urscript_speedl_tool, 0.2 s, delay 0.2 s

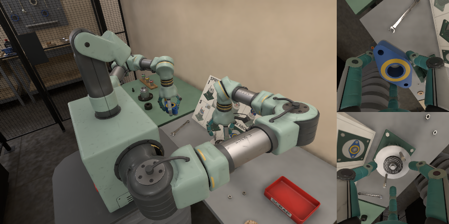R 180 584 627, 1 100 0, -86 1 -51, 77, tips 0 -46 146, 40 23 146, -40 23 147. L -46 543 807, 0 100 0, 86 0 51, 55, tips 0 39 147, 30 -17 146, -29 -15 146. Base. Camera 758, -6 57 82, 99 10 0

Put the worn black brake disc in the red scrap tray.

speedl(in_tool([-0.001, 0.003, 0.043, 0.00, 0.00, 0.00]), a=5) # right
rq_move(117) # right
set_thumb([0.000, 0.000, 0.000]) # right
set_index([0.000, 0.000, 0.000]) # right
set_middle([0.000, 0.000, 0.000]) # right
speedl(in_tool([0.000, 0.000, 0.000, 0.00, 0.00, 0.00]), a=5) # left
rq_move(182) # left
set_thumb([0.000, 0.000, 0.000]) # left
set_index([0.000, 0.000, 0.000]) # left
set_middle([0.000, 0.000, 0.000]) # left
set_base([0.000, 0.000, 0.00])
